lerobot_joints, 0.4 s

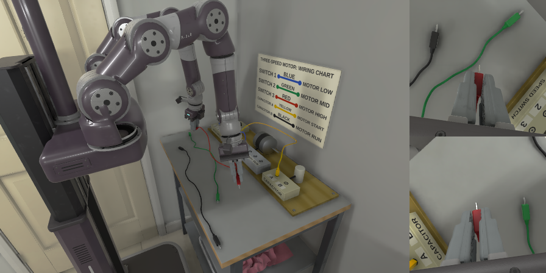R joints -6 50 17 108 -69 19 10, 403 -220 115, 1 -31 -95, -90 40 -14, 11. L joints -5 45 25 101 -60 18 3, 409 218 114, 0 27 -96, 87 47 14, 11. Torso joints 876. Base. Camera 97 -730 610, 31 82 -49, 92 -39 -6
{"right_j1.pos": -6.3, "right_j2.pos": 49.8, "right_j3.pos": 16.6, "right_j4.pos": 108.1, "right_j5.pos": -69.4, "right_j6.pos": 19.2, "right_j7.pos": 10.1, "right_grip.pos": 12, "left_j1.pos": -5.3, "left_j2.pos": 45.1, "left_j3.pos": 25.2, "left_j4.pos": 101.4, "left_j5.pos": -60.1, "left_j6.pos": 18.3, "left_j7.pos": 3.5, "left_grip.pos": 12, "t1.pos": 876.5, "forward.pos": 0.0, "left.pos": 0.0, "turn_left.pos": 0.0}

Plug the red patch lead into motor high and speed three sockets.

{"right_j1.pos": -7.2, "right_j2.pos": 45.4, "right_j3.pos": 14.2, "right_j4.pos": 111.8, "right_j5.pos": -57.2, "right_j6.pos": -1.2, "right_j7.pos": 11.0, "right_grip.pos": 0, "left_j1.pos": 5.1, "left_j2.pos": 39.3, "left_j3.pos": 25.1, "left_j4.pos": 104.2, "left_j5.pos": -59.0, "left_j6.pos": 0.0, "left_j7.pos": 5.6, "left_grip.pos": 0, "t1.pos": 876.4, "forward.pos": 0.0, "left.pos": -0.1, "turn_left.pos": 0.0}
